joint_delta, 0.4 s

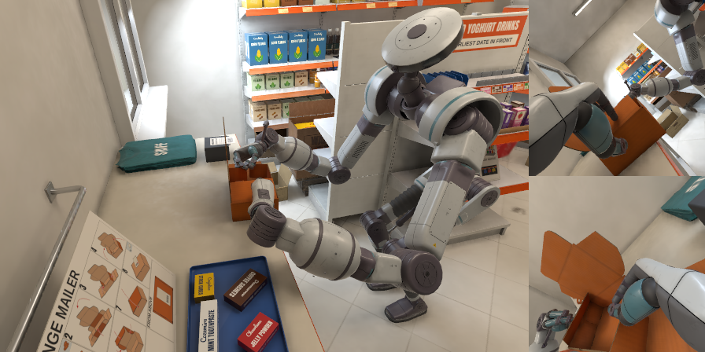R joints 50 16 3 113 72 -61 49, 748 -114 873, 6 99 -11, 100 -7 -7, 0, tips 26 46 152, 25 66 153, 9 54 91. L joints 76 33 -18 88 117 -83 -73, 761 139 886, 10 -69 -72, 20 72 -66, 27, tips 22 -25 153, 22 -90 154, 9 -54 93. Torso joints 278. Base. Camera 916 999 1509, -18 -84 -52, -97 23 -3

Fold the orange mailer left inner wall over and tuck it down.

R497496499494501503495502t495497501i498508502m500500500 L505491490511484513516501t500500500i500498500m500500500 B500500500
